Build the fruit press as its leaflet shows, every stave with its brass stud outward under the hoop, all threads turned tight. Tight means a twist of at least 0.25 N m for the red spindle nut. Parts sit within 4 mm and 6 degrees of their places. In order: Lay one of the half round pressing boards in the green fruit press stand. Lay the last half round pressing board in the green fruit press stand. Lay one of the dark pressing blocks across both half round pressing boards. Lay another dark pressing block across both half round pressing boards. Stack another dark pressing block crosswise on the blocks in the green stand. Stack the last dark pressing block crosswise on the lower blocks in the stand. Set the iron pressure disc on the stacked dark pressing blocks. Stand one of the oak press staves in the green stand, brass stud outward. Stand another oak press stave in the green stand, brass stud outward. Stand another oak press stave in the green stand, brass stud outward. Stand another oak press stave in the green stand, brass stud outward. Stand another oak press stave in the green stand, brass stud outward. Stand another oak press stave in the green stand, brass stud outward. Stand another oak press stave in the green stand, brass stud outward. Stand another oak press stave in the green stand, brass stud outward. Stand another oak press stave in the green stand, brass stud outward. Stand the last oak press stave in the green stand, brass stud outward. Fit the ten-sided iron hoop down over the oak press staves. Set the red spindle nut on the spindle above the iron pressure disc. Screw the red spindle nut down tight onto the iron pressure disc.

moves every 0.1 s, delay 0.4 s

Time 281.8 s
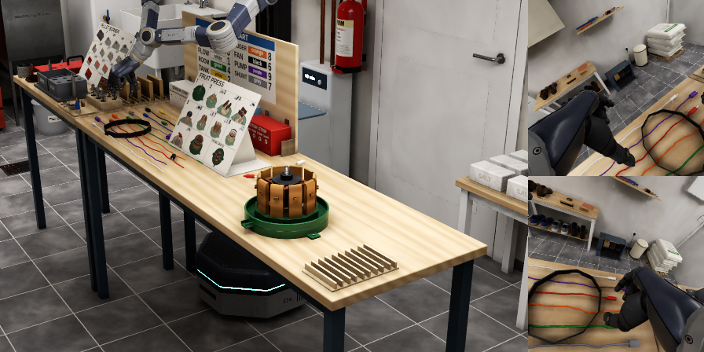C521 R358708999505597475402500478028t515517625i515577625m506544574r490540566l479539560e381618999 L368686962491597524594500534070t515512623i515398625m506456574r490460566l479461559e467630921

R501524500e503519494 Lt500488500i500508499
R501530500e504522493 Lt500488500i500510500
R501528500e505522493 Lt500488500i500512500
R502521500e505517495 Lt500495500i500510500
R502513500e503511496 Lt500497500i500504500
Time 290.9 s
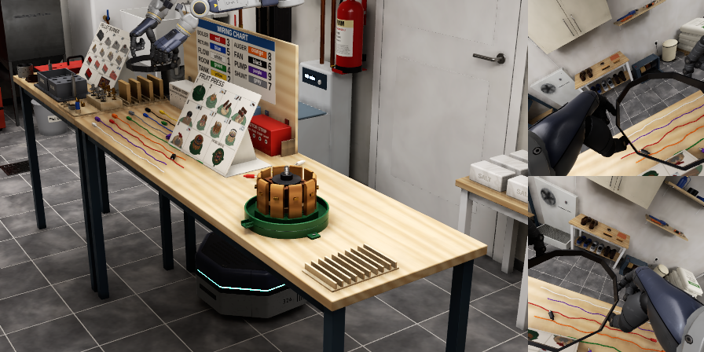C521 R395652943510597478410500456027t507520623i513580625m506544571r491541563l479540557e375588999 L418651904487597522586500552029t515483624i515423625m506457575r490460566l479461559e526591907

R523498467498496500500t508501500i502494499m500500501r500501501l500500501 L517499479501497501500t503490499m500500497r500500497l501500497
R518497476498496499500i502496499m500500502r500500502 L512499487500498500500t504494500i502508500m500500497r500500497
R513497484i502497500m500500503l500500502 L506499494500499500500t505497500i502506500m500500497r500500497l501499498
R509497492m500500503r500499502 L501498501t506498500i502504500m500500497l500499498
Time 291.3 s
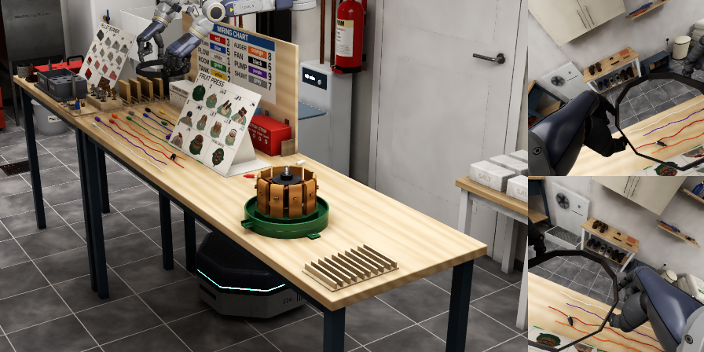C521 R405652924512597479413500450028t507519624i513579626m506544567r490541560l479540554e385591999 L430651887485597521582500558028t512482624i514423625m506456573r490460566l479461559e535594911

Rt507505500i502493500m500500501r500500501 Lt506499500i502503500r500499499
Rm500500499r500500499l501500499 Lm500500501l500500501
Rm500500498 Lt506500501i502502500r500499501
Rt507503501i502496500 Lt505500501m500500503r500500502l500501502
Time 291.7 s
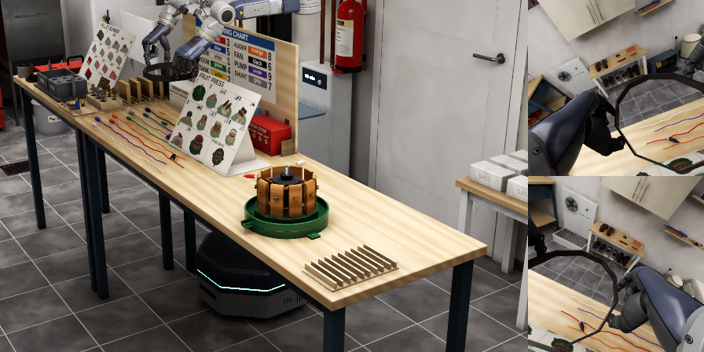C521 R411652913513597479415500447029t508517623i513578625m506543569r490541561l478540555e392594999 L437652877484597520579500561026t510481624i513423625m506456569r490460562l479460556e539597912

Rt507502501 Lr500500502 B500502500
Ri502497500m500500501r500500501l500500501 Lm500500502r500500502l500501502 B499507500
Rt507502500m500500502r500500502 Lm500500502 B499512500
Rm500500503l500500502 Li502501500r500500501 B498517499
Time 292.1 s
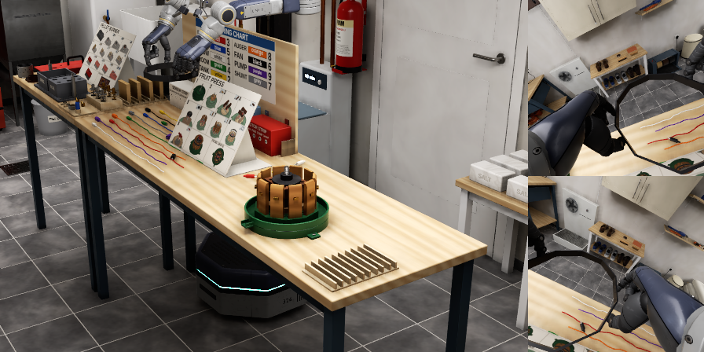C521 R411652913513597479415500447028t508517623i513578625m506543569r490541561l479540555e392594999 L437651877484597520579500561027t510482624i513423625m506456569r490459561l479460556e539597913

Rt507501500i502498500r500500502 Lr500500501 B498522499
Lt506500500 B498527500
Rt507502501i502497500m500500501 Ll501500501 B497532500
Rt507504501i502495500 Lm500500501 B496536499
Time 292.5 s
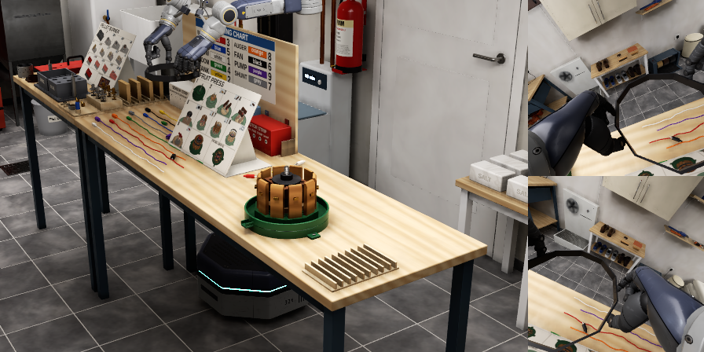C521 R413652911513597479415500447029t508517624i513578625m506543570r490541562l479540556e394594999 L439651874485597520579500561027t510482624i513423625m506457572r490459564l478461558e541597910

Rt507505500i502494499m500500499r500500498l500500499 B496539499
Rt507504500i502494500m500500498 B496543499
Rt507503500i502495500 B496547499
Rt507502500i502496500 B496550499
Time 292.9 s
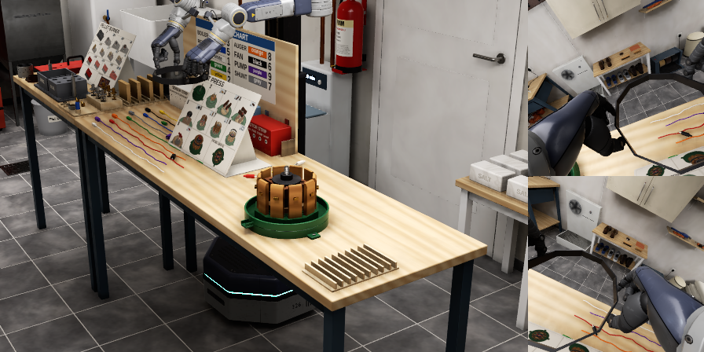C521 R422652900513597479415500447029t508517624i513578625m506543572r490541564l479540557e402594998 L447652864485597520579500561027t510482624i514422625m506457572r490459565l479461558e548597901

Ri502497500 B496552499
Rt507501501m500500501r500500501l501500501 B495554499
B495556499
B495558499
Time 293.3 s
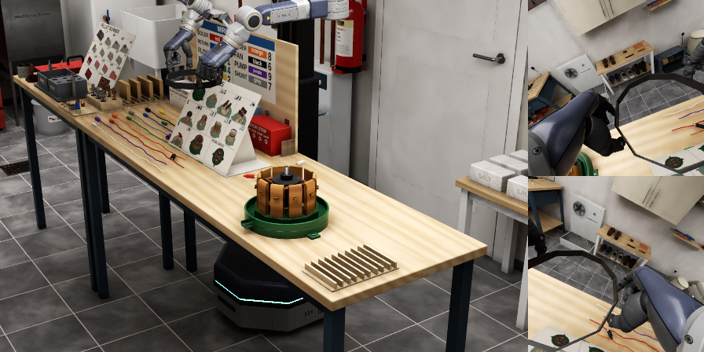C521 R434652886513597479415500447028t508517624i513578625m506543570r490541562l478540556e414594984 L460651850484597520579500561027t510482624i514422625m506457573r490459565l479461559e560597887

Rm500500501 B494559499
Rr500500501 B494559498
B495559498
Rl500499501 B495559499
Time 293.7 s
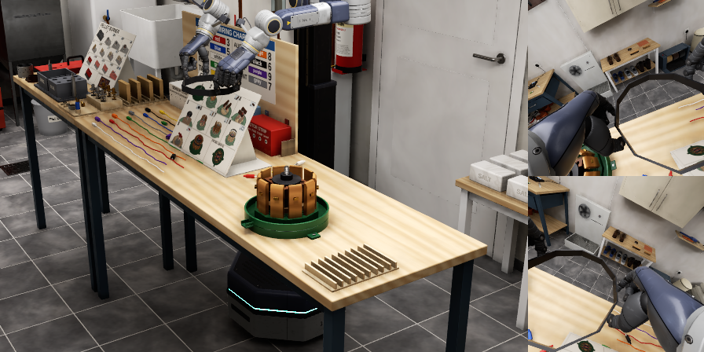C521 R450652867513597479415500448029t508517624i513578625m506543571r490541563l479540557e429594966 L475652830485597520579500561027t510482624i514422625m506457573r490459565l479461559e575597868

Rm500500501 B494559499
Ri502498500 B494557499
Rr500500501 B495556499
Rt507501500 B495554499
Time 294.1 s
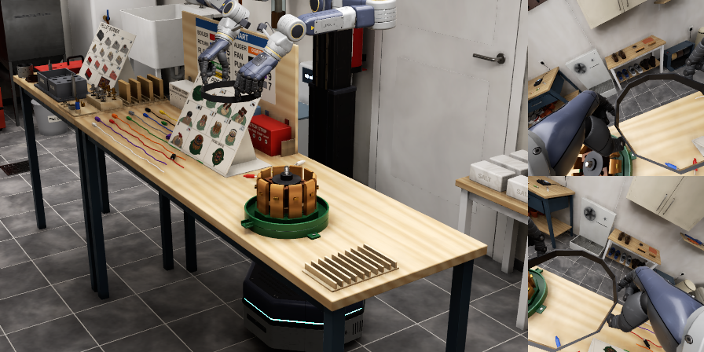C521 R466652847513597479415500448029t508517624i513578625m506543571r491541564l479540557e446594946 L492651810484597520580500560027t510482624i514422625m506457573r490459565l479461559e591597847

B495551499
B496548499
Rt507503500i502495500 B496546499
Rt507505500i502493500m500501499r499500498l500501499 B496542499
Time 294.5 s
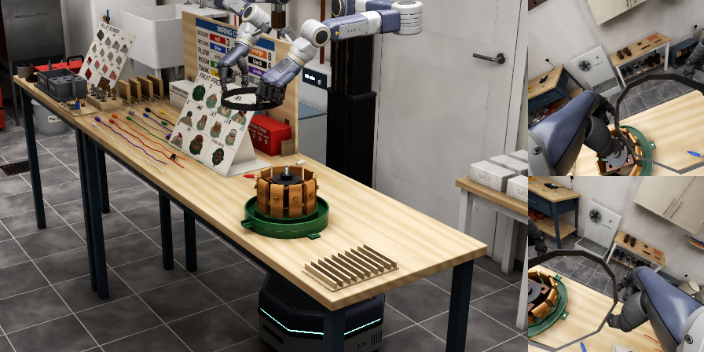C521 R482652827513597479414500448029t508517624i513579625m506543572r491541564l479539558e462594926 L507652791485597520580500560027t510482624i514422625m506457573r490459565l479461559e608597827

Rm500500498r499500497l500501498 B497538499
Rm500500497 B497534499
Rt507503501i502495500m500500498l500500498 B497530499
Ri502496500l500500499 B498526500
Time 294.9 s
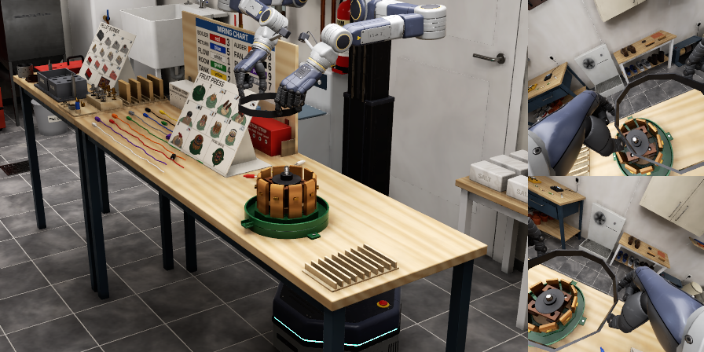C521 R495652811513597479414500448028t508517624i513578625m506543572r491541565l479539558e476594910 L520652774485597520580500560027t510482624i514422625m506457573r490459565l479461559e621597810

Rt507502501i502497500m500500501l501500500 B498521500
Rr500500501l501500501 B498516500
Rt507501500m500500502l501500502 B499511499
Ri502497500r500500502 B500506500
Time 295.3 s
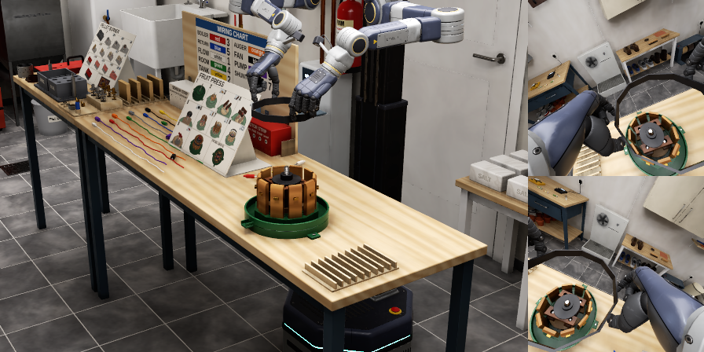C521 R504652800512597479414500449029t508517624i513578626m506543569r490541562l478540556e486594898 L529652763485597520580500560027t510482624i514422625m506457573r490459565l479461559e631597798

Ri502498500m500500502
hold
Rr500500501
Rl500499501
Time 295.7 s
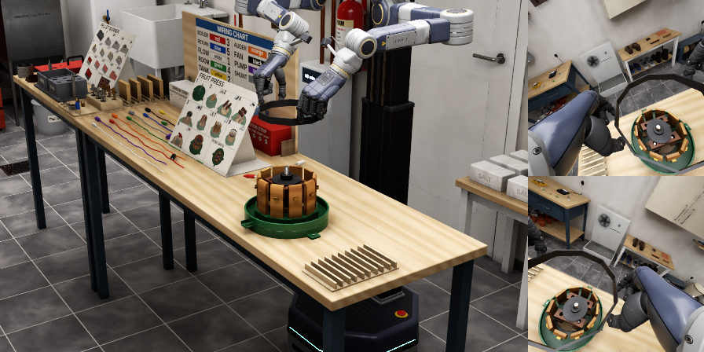C521 R508652795512597479414500449029t508517624i513578626m506543571r490540563l479540557e491594892 L533652758485597520580500559027t510482624i514422625m506457573r490459565l479461559e635597792

Ri502497500
hold
hold
Rr500500499l500501499
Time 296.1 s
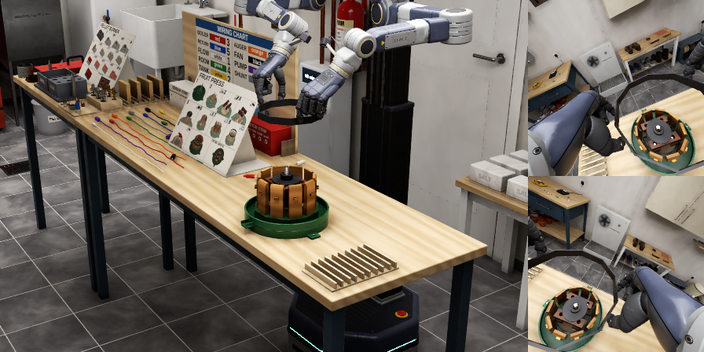C521 R508652795513597478414500449029t508517624i513578625m506543572r490540564l479540558e491594892 L533651759485597520580500560027t510482624i514422625m506457573r490459565l479461559e636597792

hold
hold
R505505499 L496506508
R505514499 L496515507
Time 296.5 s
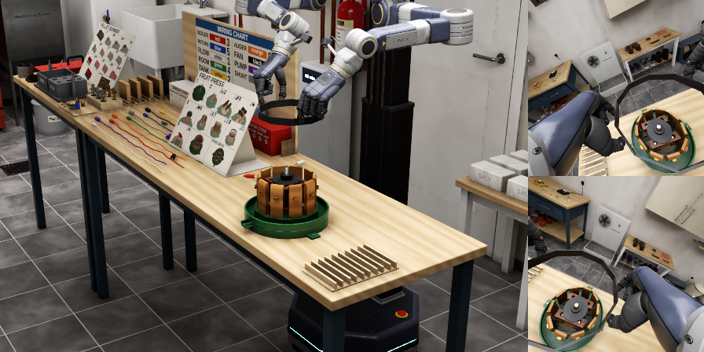C521 R508652795512597479414500449029t509517624i513578625m506543572r490540565l479539559e491594891 L533652758485597520580500560027t510482624i514422625m506457573r490459565l479461559e636597792

R504524499499500500500 L494525507
R503532499 L492534507501502501500
R502539499499500499500e506520495 L492541507e490524497
R501543499t507502501i502496500m500500499e508521495 L492545507500502501500e490525498
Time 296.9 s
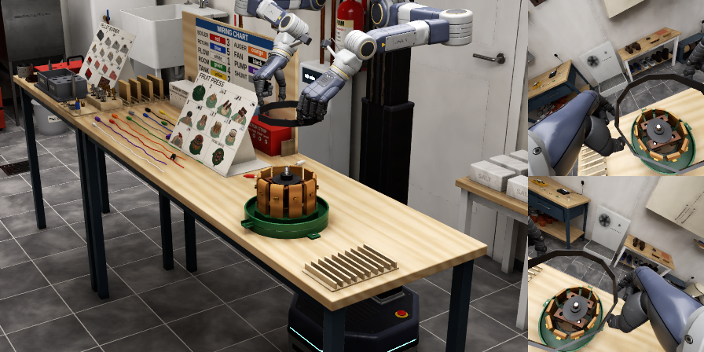C521 R508654795513597479414500449029t509517624i513578625m506543572r490540564l478540558e491594891 L533654758485597520580500560027t510482624i514422625m506457573r490459565l479461559e636598792

R502544499498500500500e509524495 L492545507500502501500e488527499
R503542500498501500500e511524495 L493544508501502501500e488528500
R504537500i502497500e511522495 L494539508e488524501
R504530499e511520495 L495532508
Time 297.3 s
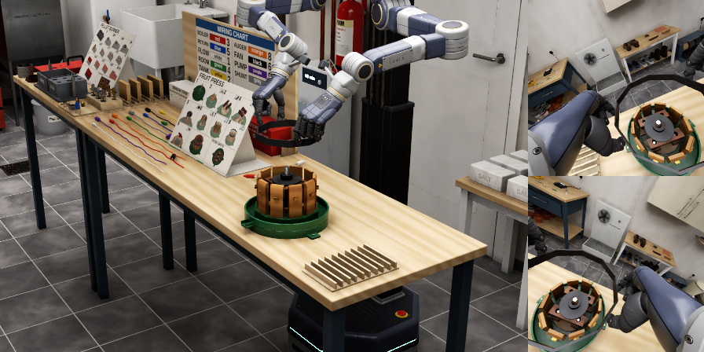C521 R507670795512597479413500450029t509517624i513578625m506543572r490540564l478540558e492602891 L531670758485597521581500559027t510482624i514422625m506457573r490459565l479461559e633606791

R505522499m500500501e509514496 L496523508500501500500
R505514499t507501500 L497515508
R505505498t506501500r500500501l501500501 L497507508
Ri502498500 L497502508
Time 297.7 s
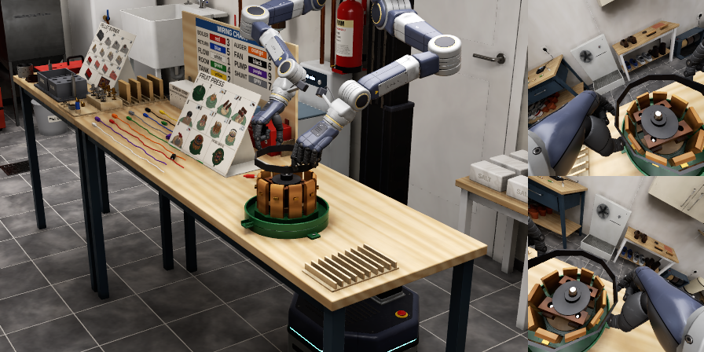C521 R506688795511597478413499451029t509517624i513578625m506543571r490540564l478540558e495612889 L530688758485596521582500557027t510482624i514422625m506457573r490459565l479461559e629617791

hold
hold
R505499498t506502500i501496500 L497501508501501501500
R505502498i502496500r500500499l500500499 L497504507
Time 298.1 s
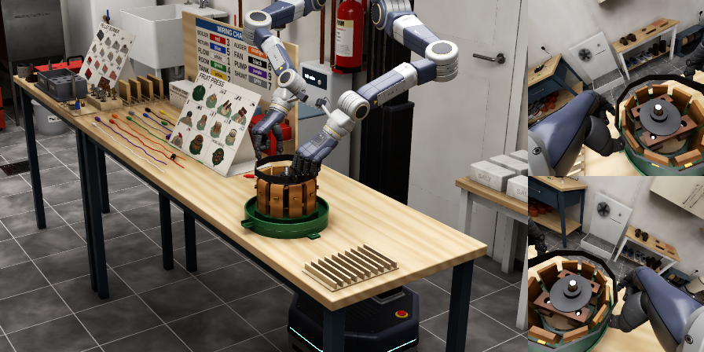C521 R506695795511597478413499452029t509517624i513578625m506543572r490540564l479540558e497616889 L530694758485597521582500557027t510482624i514422625m506457573r490459565l479461559e628622792

R505503498t507503500m500500499 L497505507
R505504498499499500500 L497506507
R505505498r500500499 L497507507
R505506498t506502501 L497508507
R505507498 L496508508
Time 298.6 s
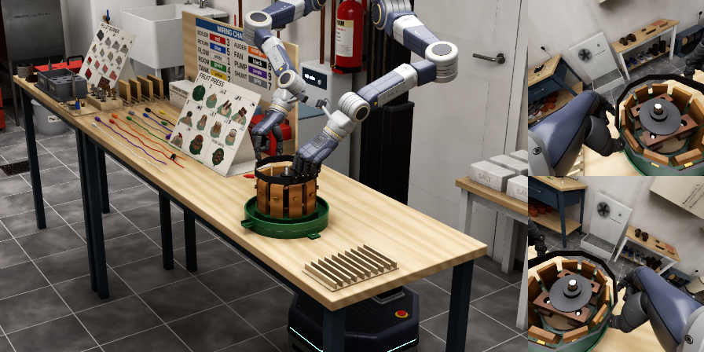C521 R506696795511597478413499451029t509517624i513578625m506543572r490540565l479540558e497617889 L530695758485597521582501557027t510482624i514422625m506457573r490459565l479461559e628623792

R505507499 L496508508
R505506499t507501500i502497500m500500501r500500501 L497509508
R505507498 L497509508
R505507498t506501500l500500501 L497508508
